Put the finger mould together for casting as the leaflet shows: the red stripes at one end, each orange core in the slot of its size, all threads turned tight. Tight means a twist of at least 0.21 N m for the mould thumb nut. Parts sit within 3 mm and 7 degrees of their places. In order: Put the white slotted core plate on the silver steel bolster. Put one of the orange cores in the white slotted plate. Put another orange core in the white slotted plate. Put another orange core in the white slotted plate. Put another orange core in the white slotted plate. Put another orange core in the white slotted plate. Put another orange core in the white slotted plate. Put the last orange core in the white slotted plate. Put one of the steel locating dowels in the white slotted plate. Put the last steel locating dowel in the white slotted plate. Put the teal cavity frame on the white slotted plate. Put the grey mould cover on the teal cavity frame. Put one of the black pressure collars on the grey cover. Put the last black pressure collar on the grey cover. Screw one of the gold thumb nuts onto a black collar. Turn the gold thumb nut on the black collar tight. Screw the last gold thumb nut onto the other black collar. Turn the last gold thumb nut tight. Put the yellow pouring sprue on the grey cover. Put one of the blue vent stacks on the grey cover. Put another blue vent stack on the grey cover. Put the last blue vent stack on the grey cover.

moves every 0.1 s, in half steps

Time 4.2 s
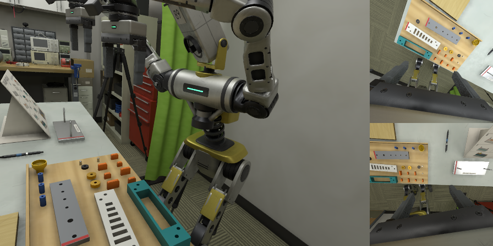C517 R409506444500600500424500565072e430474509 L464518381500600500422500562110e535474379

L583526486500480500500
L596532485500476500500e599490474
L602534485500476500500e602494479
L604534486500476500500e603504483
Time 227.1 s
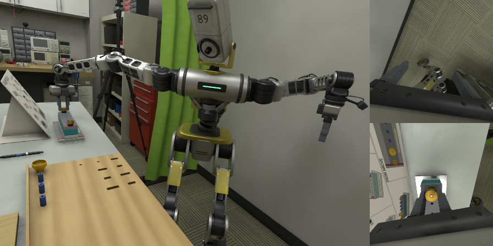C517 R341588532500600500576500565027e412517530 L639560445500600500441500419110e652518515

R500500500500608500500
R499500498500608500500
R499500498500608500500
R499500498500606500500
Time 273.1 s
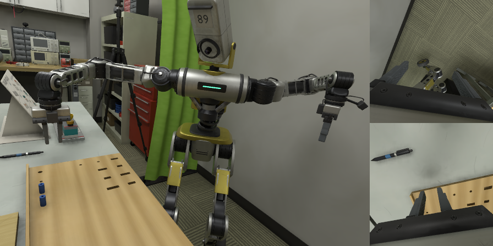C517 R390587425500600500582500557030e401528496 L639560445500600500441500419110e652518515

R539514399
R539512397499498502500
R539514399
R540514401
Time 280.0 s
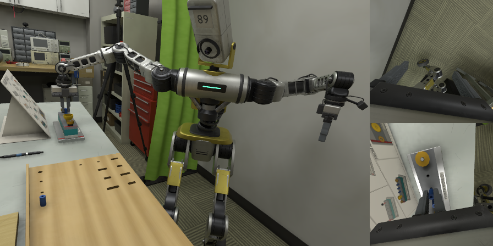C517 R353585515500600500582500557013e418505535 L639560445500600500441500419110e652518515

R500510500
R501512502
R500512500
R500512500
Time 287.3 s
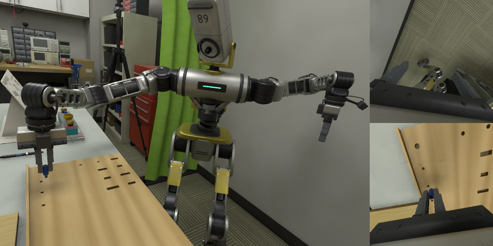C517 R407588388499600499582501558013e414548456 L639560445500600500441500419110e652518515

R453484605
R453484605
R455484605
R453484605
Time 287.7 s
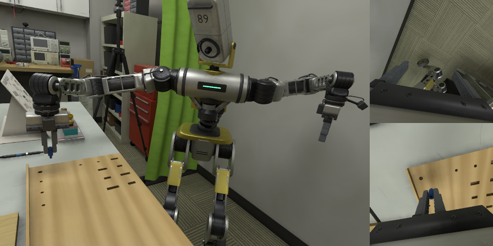C517 R397585410500600500582501557013e404543478 L639560445500600500441500419110e652518515

R453484603
R455482603
R457482602
R455484603
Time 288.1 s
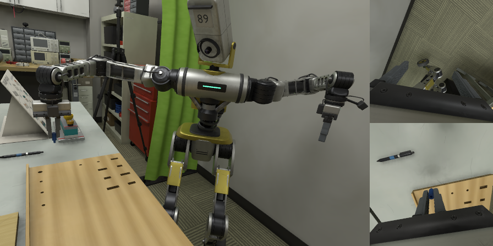C517 R388582432500600500582500558013e401522500 L639560445500600500441500419110e652518515

R455484603
R455482603
R453482603
R453484603e531462556
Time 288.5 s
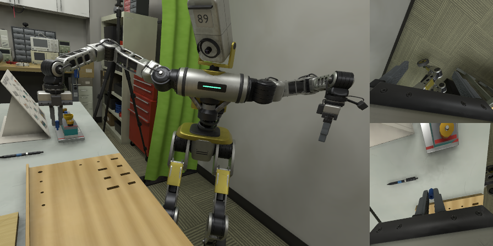C517 R378578454500600500582500557013e408503514 L639560445500600500441500419110e652518515

R455484603
R455484603
R454484601
R454484601
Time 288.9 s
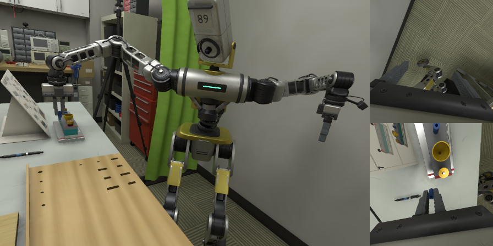C517 R368575476500600500582500557013e415498525 L639560445500600500441500419110e652518515

R455484603
R455484603
R455484603
R455486603
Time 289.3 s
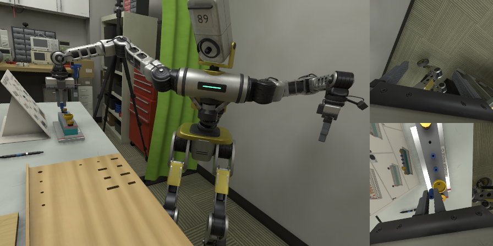C517 R359571498500600500582500557013e419497532 L639560445500600500441500419110e652518515

R454488601
R457500596
R461516588
R469540572
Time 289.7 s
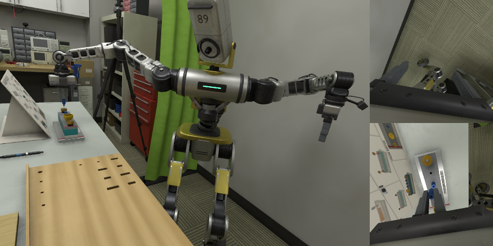C517 R350573518500600499582500557013e419502534 L639560445500600500441500419110e652518515

R476556553
R486556529
R493544512
R499524502
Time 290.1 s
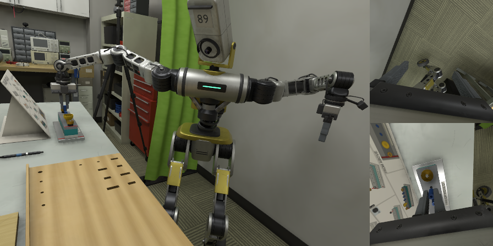C517 R348583523500600500582500558013e416508534 L639560445500600500441500419110e652518515

hold
hold
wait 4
R500502500
R499506498
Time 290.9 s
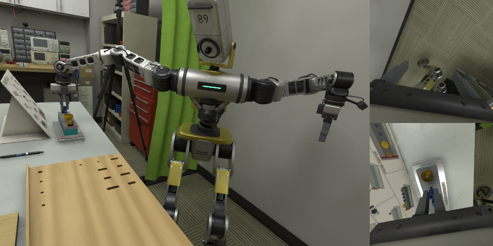C517 R348584523500600500582500557013e416509534 L639560445500600500441500419110e652518515

R499510498
R500512500
R500512500
R499510498
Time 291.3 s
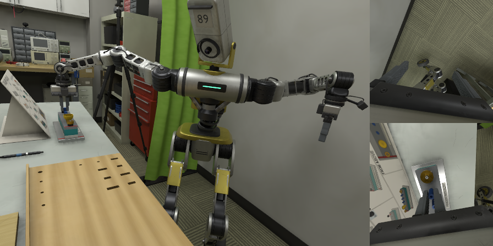C517 R348586523500600500582500557013e416510534 L639560445500600500441500419110e652518515

R500510500
R500512500
R500510500
hold
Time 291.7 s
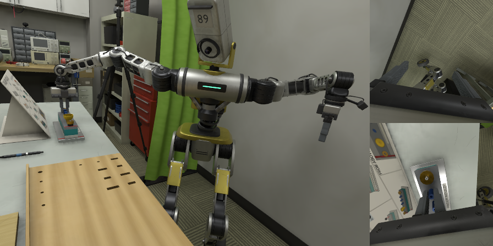C517 R347588523500600500582500557013e415510534 L639560445500600500441500419110e652518515

hold
R500500500500500500511
hold
hold
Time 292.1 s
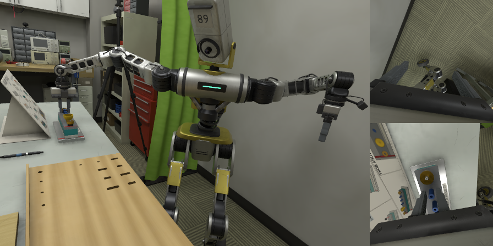C517 R347588523500600500582500557024e415510534 L639560445500600500441500419110e652518515

hold
R500498500
R500486500
R504470499
R517456487e519476515
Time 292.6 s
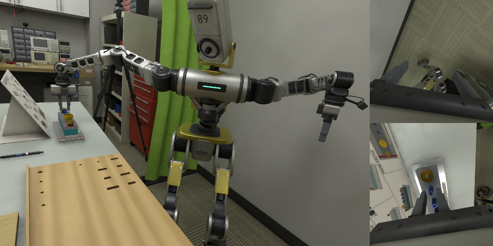C517 R348584523500600500582500557024e416509534 L639560445500600500441500419110e652518515

R534448474500500500516
R551446460
R563446453
R567446449
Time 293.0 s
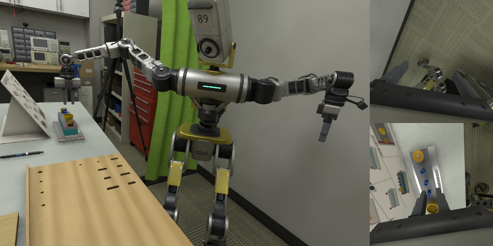C517 R359573514499600500582500557024e423499538 L639560445500600500441500419110e652518515

R568446447
R568450447
R566452448
R563458451
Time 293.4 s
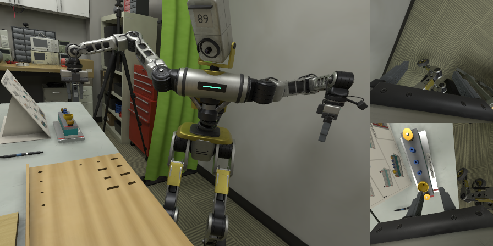C517 R373562503499600500582500558040e432489540 L639560445500600500441500419110e652518515

R556464457
R542478467e515498510
R529492477e505516517
R513500488e499516513
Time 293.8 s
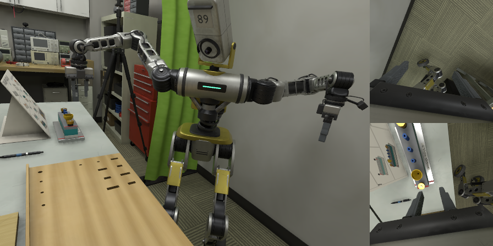C517 R382558496500600500582500557040e435488542 L639560445500600500441500419110e652518515

R505500496
hold
hold
hold
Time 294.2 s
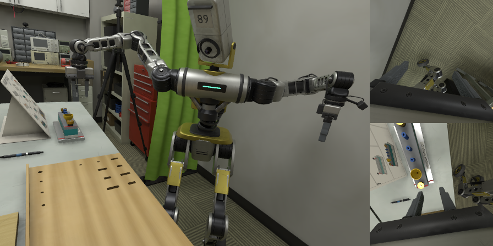C517 R382558496500600500582500557040e435488543 L639560445500600500441500419110e652518515

hold
hold
hold
hold
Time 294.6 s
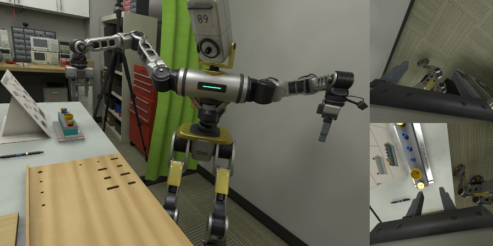C517 R382558496500600500582500557040e435488543 L639560445500600500441500419110e652518515

done
